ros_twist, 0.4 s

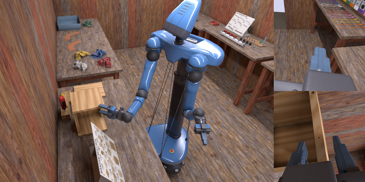R 693 -160 271, 37 -93 0, 0 0 100, 50. L 401 553 275, 67 69 -27, 72 -70 0, 0. Base. Camera 1299 859 1300, -56 -58 -60, -73 68 2

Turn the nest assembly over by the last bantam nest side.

right_twist: {linear: {x: 0.012, y: -0.014, z: -0.002}, angular: {x: 0.00, y: 0.00, z: 0.00}}
right_gripper: {position: 0.050}
left_twist: {linear: {x: 0.000, y: 0.000, z: 0.000}, angular: {x: 0.00, y: 0.00, z: 0.00}}
left_gripper: {position: 0.000}
cmd_vel: {linear: {x: 0.000, y: 0.000}, angular: {z: 0.000}}
